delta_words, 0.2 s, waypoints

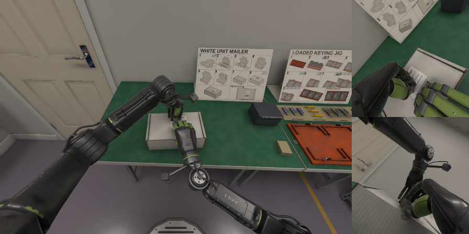R 1 477 377, -23 45 86, -11 -89 44, 13, tips 16 32 125, 21 60 125, 4 59 125, -13 58 121, -28 59 110. L 6 490 432, -2 97 -25, -35 -24 -90, 0, tips 14 -39 123, 22 -48 124, 4 -48 124, -12 -51 122, -28 -53 109. Base. Head 0 47. Camera 584, 0 73 68, 100 0 0

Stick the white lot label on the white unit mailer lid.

R up 2 away 1 cw 1 open 7t499496499i500502500m500504500r500504500l501506499 L left 1 down 7 near 2 tipnear 1 open 1t500497499i500497501m500499500r500500500l500500500 B500500500
